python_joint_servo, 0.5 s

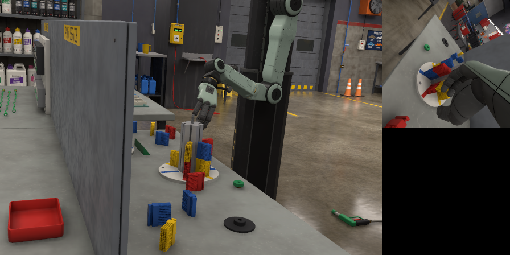R joints 63 0 115 26 -81 -67, 374 -386 158, 3 -35 -93, 100 1 3, 32, tips 19 31 148, 31 82 150, 9 82 150, -13 48 79. Torso joints 736. Base. Camera 1944 -576 510, -97 10 -23, 8 99 7
arm.servo_j([1.100, 0.002, 2.013, 0.452, -1.407, -1.164])
arm.gripper.move(0.032)
arm.move_thumb(0.019, 0.031, 0.148)
arm.move_index(0.031, 0.082, 0.150)
arm.move_middle(0.009, 0.082, 0.150)
arm.move_ring(-0.013, 0.048, 0.079)
torso.move(0.736)
base.move(0.000, 0.000, 0.000)

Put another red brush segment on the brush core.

arm.servo_j([1.321, -0.036, 2.028, 0.375, -1.356, -1.072])
arm.move_thumb(0.019, 0.030, 0.148)
arm.move_index(0.031, 0.081, 0.150)
arm.move_ring(-0.013, 0.049, 0.079)
